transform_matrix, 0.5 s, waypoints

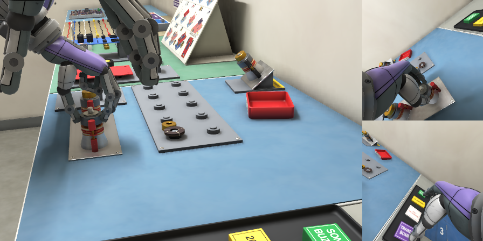R 450 -316 210, 0 0 -100, 100 0 0, 96, tips 15 -12 123, 21 106 124, 4 106 125, -13 107 122. L 455 34 56, 0 0 -100, -100 1 0, 31, tips 15 -23 124, 24 -69 126, 6 -70 125, -10 -43 56. Base. Camera 457 -708 302, 20 92 -34, 97 -22 -4
right matrix: -0.001 1.000 0.000 0.450 1.000 0.001 0.000 -0.316 0.000 0.000 -1.000 0.210; gripper: 0.096; thumb: 0.015 -0.012 0.123; index: 0.021 0.106 0.124; middle: 0.004 0.106 0.125; ring: -0.013 0.107 0.122
left matrix: -0.007 -1.000 0.000 0.455 -1.000 0.007 0.000 0.034 0.000 0.000 -1.000 0.056; gripper: 0.031; thumb: 0.015 -0.023 0.124; index: 0.024 -0.069 0.126; middle: 0.006 -0.070 0.125; ring: -0.010 -0.043 0.056
base: 0.000 0.000 0.000

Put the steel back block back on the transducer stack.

left matrix: -0.008 -1.000 0.000 0.456 -1.000 0.008 0.000 0.034 0.000 0.000 -1.000 0.053; gripper: 0.016; thumb: 0.015 -0.027 0.124; index: 0.024 -0.066 0.125; middle: 0.006 -0.068 0.124
